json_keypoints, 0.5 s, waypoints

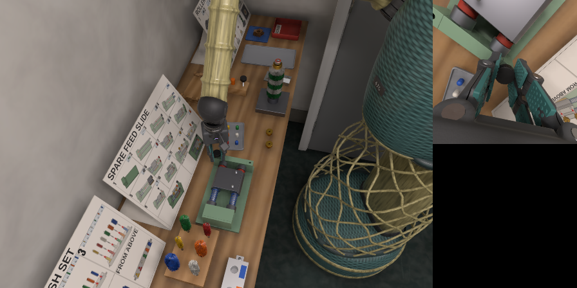R 671 -11 85, 0 1 -100, 100 1 0, 23. Base. Camera 694 617 1021, -2 -58 -82, -99 11 -5
{"arm": {"points": [671.2, -12.0, 204.6, 649.5, -11.3, 84.7, 692.6, -10.7, 84.6]}, "base": [0.0, 0.0, 0.000]}

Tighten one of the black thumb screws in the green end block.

{"arm": {"points": [671.5, -12.4, 204.4, 642.7, -11.7, 84.4, 699.8, -10.9, 84.4]}}
